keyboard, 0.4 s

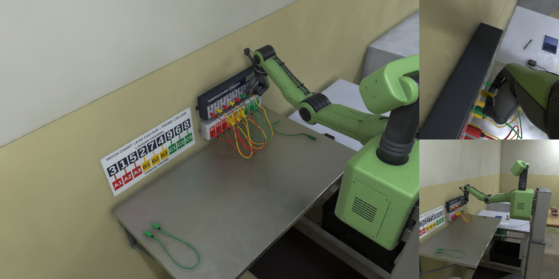R 98 853 1279, -59 80 -12, 61 54 58, 1, tips 18 36 105, 19 58 107, 6 45 62, -11 43 56. Base. Camera 1030, -5 65 76, 100 8 0

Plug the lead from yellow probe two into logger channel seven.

> d3 s2 x1 thumb -5 -20 11 index -5 20 14
